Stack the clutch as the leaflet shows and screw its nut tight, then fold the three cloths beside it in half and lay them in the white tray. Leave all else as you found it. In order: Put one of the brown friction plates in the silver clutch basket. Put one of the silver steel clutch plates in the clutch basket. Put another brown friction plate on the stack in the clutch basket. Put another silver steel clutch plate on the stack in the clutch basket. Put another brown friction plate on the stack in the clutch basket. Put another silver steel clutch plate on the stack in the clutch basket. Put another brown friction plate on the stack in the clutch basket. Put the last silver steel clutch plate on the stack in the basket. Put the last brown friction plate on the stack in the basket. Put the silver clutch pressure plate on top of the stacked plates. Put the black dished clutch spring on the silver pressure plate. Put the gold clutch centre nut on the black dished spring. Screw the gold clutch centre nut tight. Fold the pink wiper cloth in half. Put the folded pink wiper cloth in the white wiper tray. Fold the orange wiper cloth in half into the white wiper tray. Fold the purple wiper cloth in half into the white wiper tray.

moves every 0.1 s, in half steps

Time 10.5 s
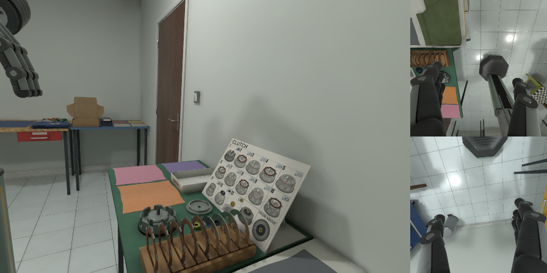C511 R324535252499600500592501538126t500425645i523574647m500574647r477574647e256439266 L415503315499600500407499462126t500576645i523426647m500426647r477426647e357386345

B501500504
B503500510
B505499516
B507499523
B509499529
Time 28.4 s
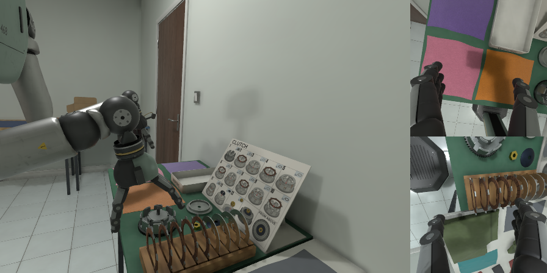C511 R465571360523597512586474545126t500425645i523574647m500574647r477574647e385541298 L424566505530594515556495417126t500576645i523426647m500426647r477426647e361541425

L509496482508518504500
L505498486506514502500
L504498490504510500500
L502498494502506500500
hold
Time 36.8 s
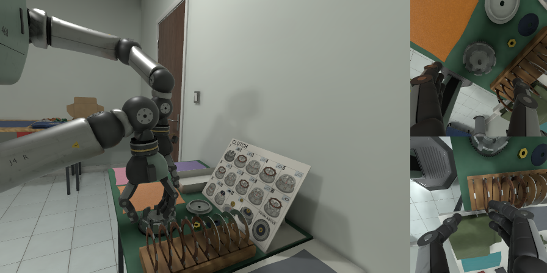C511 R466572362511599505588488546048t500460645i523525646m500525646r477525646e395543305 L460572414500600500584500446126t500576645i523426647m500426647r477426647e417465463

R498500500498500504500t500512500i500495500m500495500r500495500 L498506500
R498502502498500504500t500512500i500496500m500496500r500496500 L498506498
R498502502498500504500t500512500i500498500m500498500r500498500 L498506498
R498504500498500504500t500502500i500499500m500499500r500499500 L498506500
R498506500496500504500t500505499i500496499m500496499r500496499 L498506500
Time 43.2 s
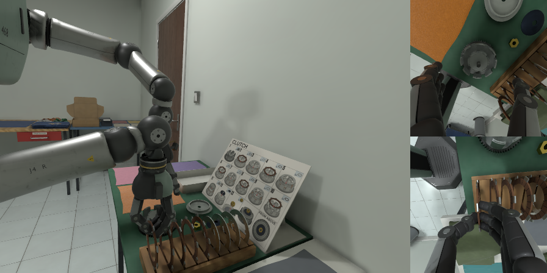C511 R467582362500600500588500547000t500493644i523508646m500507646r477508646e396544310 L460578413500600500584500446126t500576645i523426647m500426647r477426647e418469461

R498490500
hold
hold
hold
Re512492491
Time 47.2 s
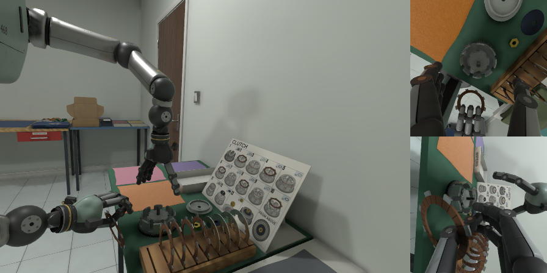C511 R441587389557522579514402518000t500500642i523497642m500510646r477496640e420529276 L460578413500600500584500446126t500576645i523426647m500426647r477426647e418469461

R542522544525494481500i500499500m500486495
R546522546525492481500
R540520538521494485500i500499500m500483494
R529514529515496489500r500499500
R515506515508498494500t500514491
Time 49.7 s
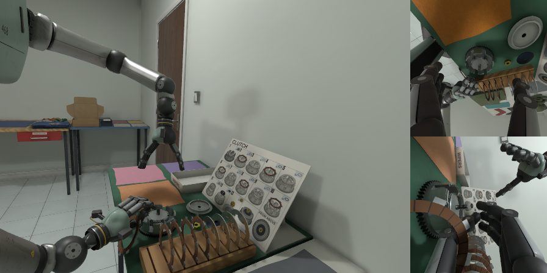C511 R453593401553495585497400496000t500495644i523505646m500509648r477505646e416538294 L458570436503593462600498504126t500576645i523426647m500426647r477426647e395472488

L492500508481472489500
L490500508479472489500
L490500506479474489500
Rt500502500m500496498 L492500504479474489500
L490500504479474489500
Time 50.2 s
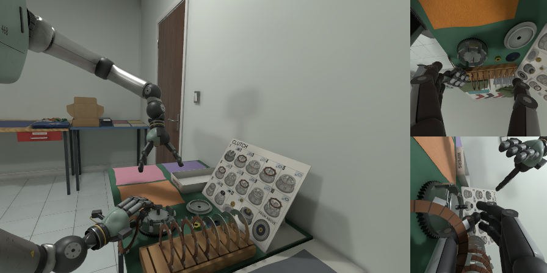C511 R452593401553495585497400496000t500495644i523505646m500509648r477505646e416538294 L457570438524583449595491530126t500576645i523426647m500426647r477426647e377479498

L490500504479474489500
L490502502481476487500e443518515
L490502502479476487500
Rt500502499 L490502500479476487500
Rt500501499 L490502500479474485500
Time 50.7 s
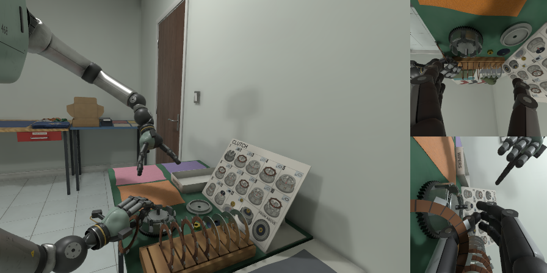C511 R453593401553495585497400495000t500496644i523505646m500510648r477505646e416538294 L455570439546568443584489554126t500576645i523426647m500426647r477426647e360485501

L490502498479474485500
Rt500501499 L488502499479476485500
L490502496479478483500
L490504496481478483500
L488504495481476483500
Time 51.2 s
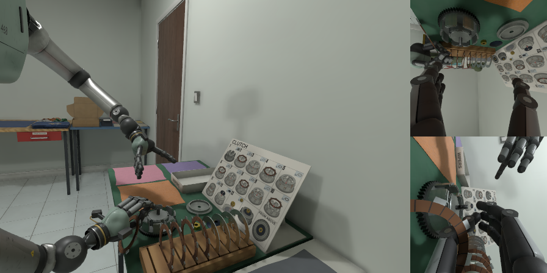C511 R452593401553495585497400496000t500495644i523505646m500509648r477505646e416538294 L453571439567549445568489573126t500576645i523426647m500426647r477426647e346492501

L488502495481476481500
L486502493481478481500
L486504493481478481500
L488504493481478479500
L488504491481478479500
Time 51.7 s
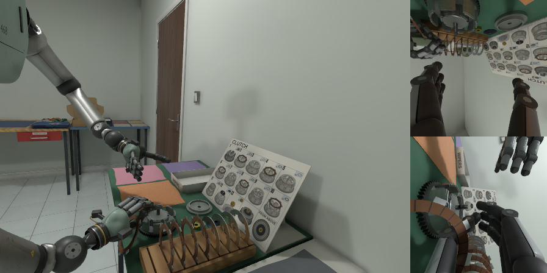C511 R452593401553495585497400496000t500495644i523505646m500509648r477505646e416538294 L450572438585526454549493587126t500576645i523426647m500426647r477426647e336501496

L486506491483478479500
L486504491483478477500
L486504491483478477500
L485506489485482481500
L490502492489486487500
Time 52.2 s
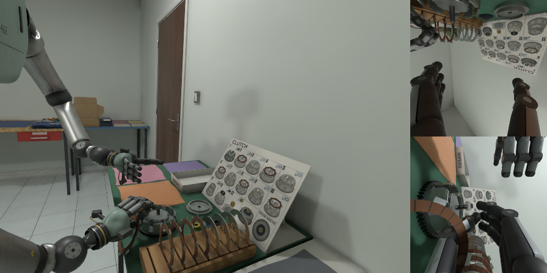C511 R452593401553495585497400496000t500495644i523505646m500509648r477505646e416538294 L446573436595503468532500595126t500576645i523426647m500426647r477426647e332515485

L496500496496492492500
L498500496
hold
hold
hold
R496496496
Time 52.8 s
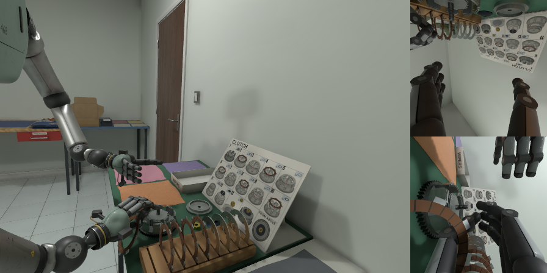C511 R453593401553495585497400496000t500495644i523505646m500509648r477505646e416538294 L446573436596501471529500596126t500576645i523426647m500426647r477426647e331517483

R494492494
R492488494
R490486494
R490484494
R492484494m500497499
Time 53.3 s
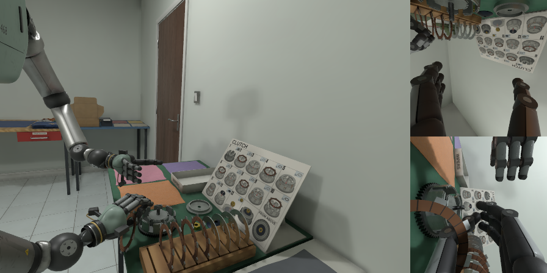C511 R450590400553495585497400496000t500495644i523505646m500509648r477505646e417537291 L446573436596501471529500596126t500576645i523426647m500426647r477426647e331517483

R496482496e514494491
R498482496
R498482498
R498482498
R500482498
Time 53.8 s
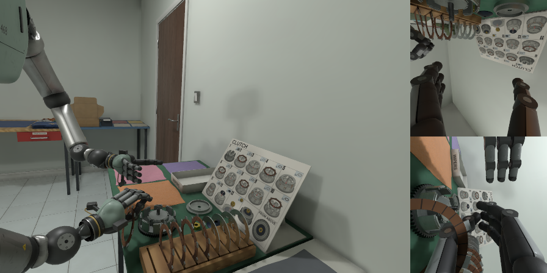C511 R450585400553495584497400496000t500495644i523505646m500510648r477505646e420535288 L446573436596501471529500596126t500576645i523426647m500426647r477426647e331517483

R500480498
R498480500
R498482500m500496498
R498482498
R500482498
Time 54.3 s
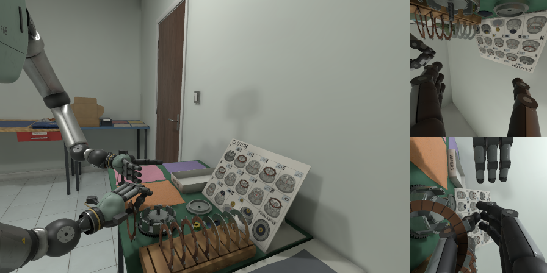C511 R450580400553495585497400496000t500495644i523505646m500509648r477505646e421533286 L446573436596501471529500596126t500576645i523426647m500426647r477426647e331517483

R500482498
R498482498
R498482498
R498480498
R500480498
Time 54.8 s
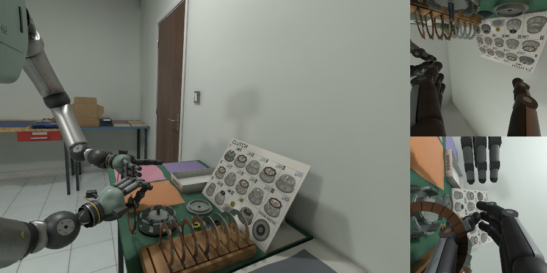C511 R450576400553495585497400496000t500495644i523505646m500509647r477505646e423532283 L446573436596501471529500596126t500576645i523426647m500426647r477426647e331517483

R500482500
R500486498
R498490498
hold
hold
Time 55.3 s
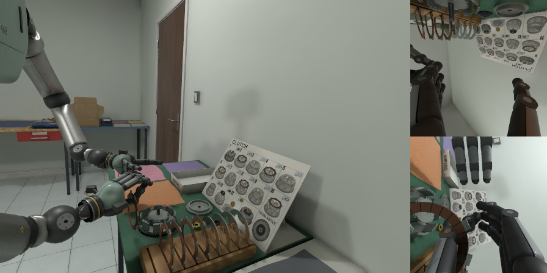C511 R450573400553495585497400496000t500495644i523505646m500509647r477505646e424531282 L446573436596501471529500596126t500576645i523426647m500426647r477426647e331517483

hold
hold
hold
hold
hold
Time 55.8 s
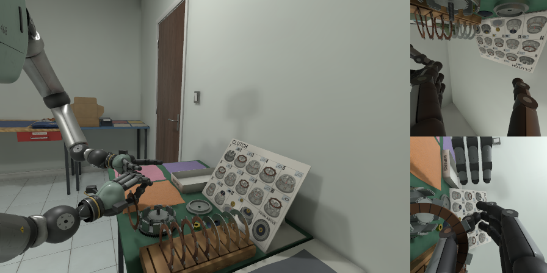C511 R450573400553495585497400496000t500495644i523505646m500509647r477505646e424531282 L446573436596501471529500596126t500576645i523426647m500426647r477426647e331517483

hold
hold
hold
hold
hold
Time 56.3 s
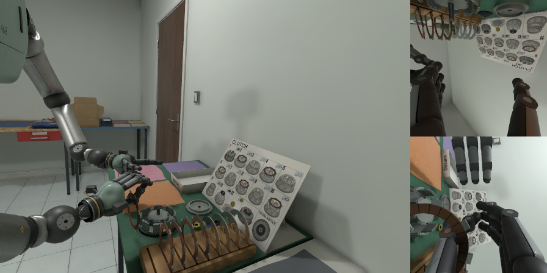C511 R450573400553495585497400496000t500495644i523505646m500509647r477505646e424531282 L446573436596501471529500596126t500576645i523426647m500426647r477426647e331517483

Rm500497499
hold
hold
hold
hold
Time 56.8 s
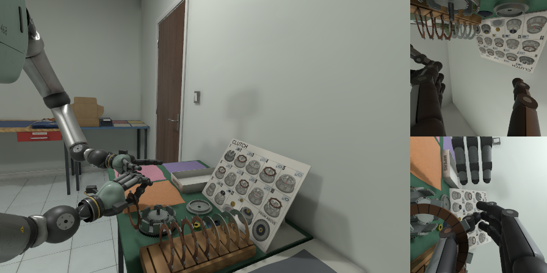C511 R450573400553495585497400496000t500495644i523505646m500510648r477505646e424531282 L446573436596501471529500596126t500576645i523426647m500426647r477426647e331517483

hold
hold
hold
hold
hold
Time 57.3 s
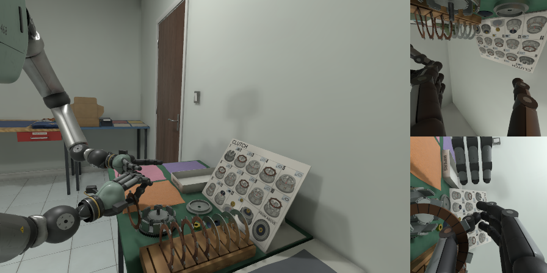C511 R450573400553495585497400496000t500495644i523505646m500510648r477505646e424531282 L446573436596501471529500596126t500576645i523426647m500426647r477426647e331517483

Rm500496499
hold
hold
hold
hold
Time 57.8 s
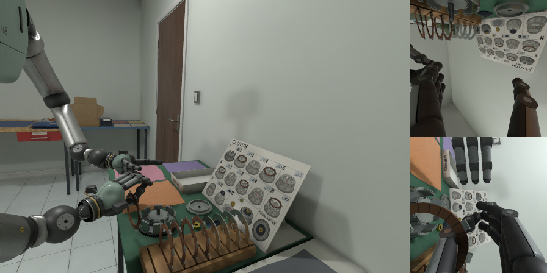C511 R450573400553495585497400496000t500495644i523505646m500509648r477505646e424531282 L446573436596501471529500596126t500576645i523426647m500426647r477426647e331517483

hold
hold
Re482502491
Re467506486
Re465506486 Le508498504
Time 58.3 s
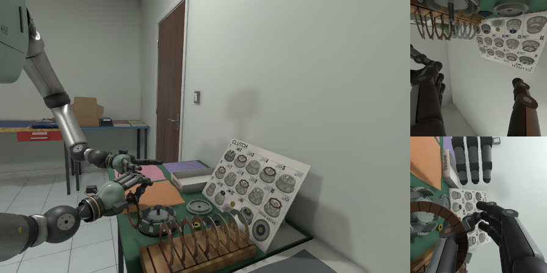C511 R450573400553495585497400496000t500495644i523505646m500509648r477505646e420531280 L446573436596501471529500596126t500576645i523426647m500426647r477426647e331517483

R500498498e467504488
R510496498496502502500e483498489
R520492499492504504500
R530486499488506507500m500496498
R536484500486506509500
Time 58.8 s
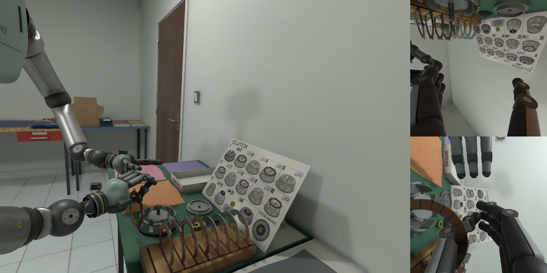C511 R454571400556501583500400501000t500495644i523505646m500509648r477505646e418530277 L446573436596501471529500596126t500576645i523426647m500426647r477426647e332517483

R538482500486506509500
R538482500486506509500
R538482502487508511500
R538482500485508511500
R540480500484508509500
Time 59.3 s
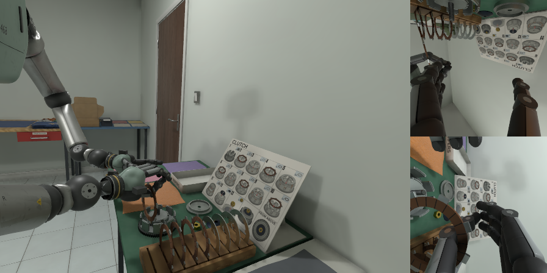C511 R465567401560517578510402514000t500495644i523505646m500509648r477505646e424527275 L446573436596501471529500596126t500576645i523426647m500426647r477426647e332517483

R540482502484508509500
R540484502487508511500
R540482502487508513500
R536482502485510513500e531492511
R534484502485510515500
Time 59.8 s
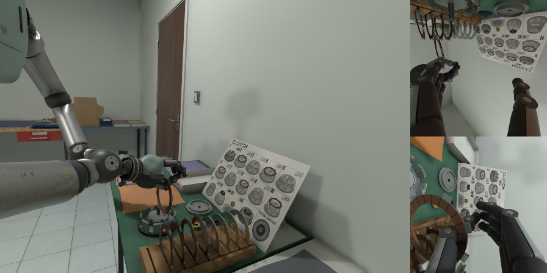C511 R477563401563534569521406527000t500495644i523505646m500509648r477505646e431525276 L446573436596501471529500596126t500576645i523426647m500426647r477426647e332517483

R530486503487510515500
R526486503489512515500
R516490503491512514500
R510494504491512516500
R506496504493512516500
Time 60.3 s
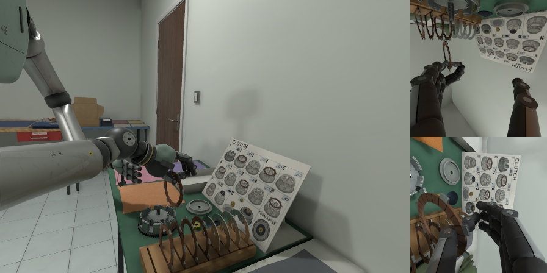C511 R483561402564551558538414534000t500495644i523505646m500509648r477505646e435525281 L446573436596501471529500596126t500576645i523426647m500426647r477426647e332517483

R506496504493512516500m500497499
R504498502493512516500
R502496504493512516500
R502498504493512518500
R502498504495512518500
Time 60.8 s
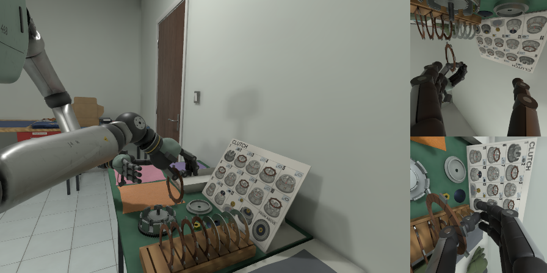C511 R485561403561564546555423534000t500495644i523505646m500510648r477505646e435528288 L446573436596501471529500596126t500576645i523426647m500426647r477426647e332517483

R502498502495512516500
R502498502495514516500
R502498502495514516500
R500500502495514518500
R502498502495512518500
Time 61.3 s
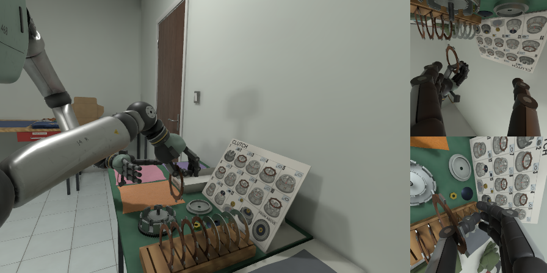C511 R486561404555576536570435529000t500495644i523505646m500510648r477505646e428535299 L446573436596501471529500596126t500576645i523426647m500426647r477426647e332517483

R500498502495512516500
R500500502495514516500
R502500502497514516500
R502500502499514516500
R500500502497514516500
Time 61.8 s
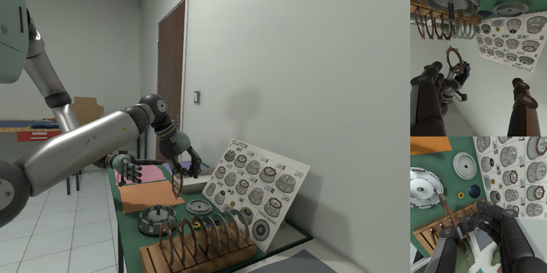C511 R486562405546585526583449522000t500495644i523505646m500510648r477505646e421539312 L446573436596501471529500596126t500576645i523426647m500426647r477426647e332517483

R500498502497514516500
R500500502499514516500m500496498
R500500502499516516500
R500500502499516516500
R500500502501516516500m500496499
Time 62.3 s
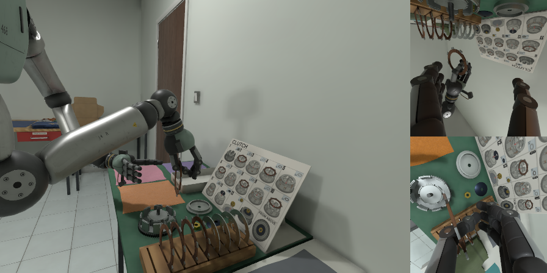C511 R487562406535592519592463510000t500495644i523505646m500509647r477505646e421539323 L446573436596501471529500596126t500576645i523426647m500426647r477426647e332517483

R498502502501514516500
R500502502501514516500
R500502502501516514500
R500502502501516514500t500504498i500498499m500495497r500498499
R498502502503516516500t500513494i500494498m500490496r500493497
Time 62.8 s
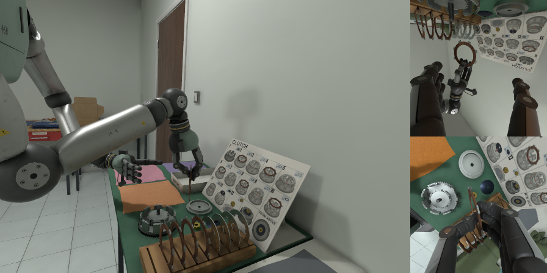C511 R487563407524596515597477496000t500495644i523505646m500509648r477505646e420538332 L446573436596501471529500596126t500576645i523426647m500426647r477426647e332517483

R498502502503516516500t500521488i500489495m500485493r500489495
R498502502503516514500t500521488r500490495
R498504502503516514500t500517490i500494497m500485493r500495497
R496504502503516514500t500509495i500501501m500486495r500501501
R498504502503516514500t500503499i500505503m500488496r500505503
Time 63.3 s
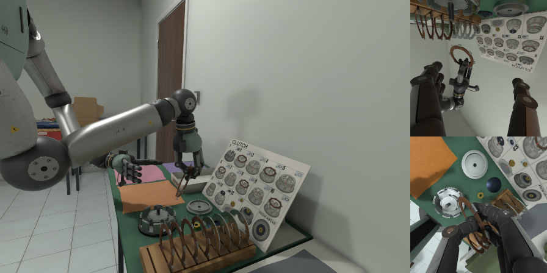C511 R486565409512598515598491480000t500502641i523496642m500512648r477496642e420537339 L446573436596501471529500596126t500576645i523426647m500426647r477426647e332517483

R498504502505516514500
R498502500504512510500t500505497i500502501
R498500500502508506500t500506497r500501500
R498500498t500502499i500501501m500490497r500502501
R500500498500502500500r500501501
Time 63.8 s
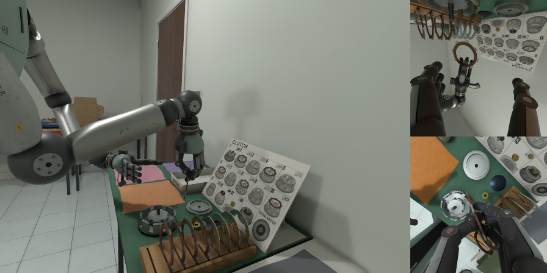C511 R486566410505599516596500471000t500499643i523500644m500512648r477500644e419536342 L446573436596501471529500596126t500576645i523426647m500426647r477426647e332517483

Rt500503498
R500498496t500503498
Rt500503499
Rt500504498
hold
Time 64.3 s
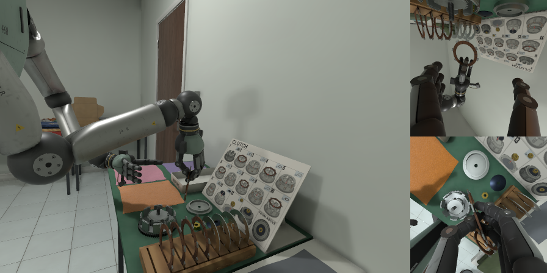C511 R486566410506599516596499470000t500498644i523502645m500510649r477501645e419536342 L446573436596501471529500596126t500576645i523426647m500426647r477426647e332517483

Rt500504498
hold
Rm500491496
Rt500505497i500499499
Rm500490496
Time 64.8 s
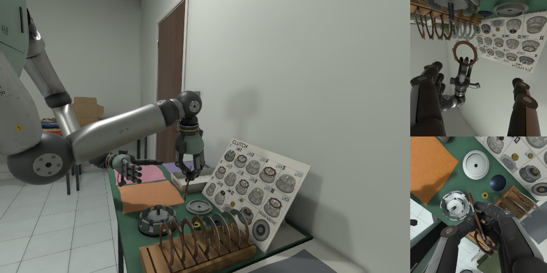C511 R486566410506599516596499470000t500498644i523501645m500510648r477502645e419536342 L446573436596501471529500596126t500576645i523426647m500426647r477426647e332517483

Rt500506497r500499499
R500498496t500508495i500498499m500488495r500497498
Rt500509495
Rt500510495i500497499m500487495r500497499
Rt500512494i500497499m500486494r500497499
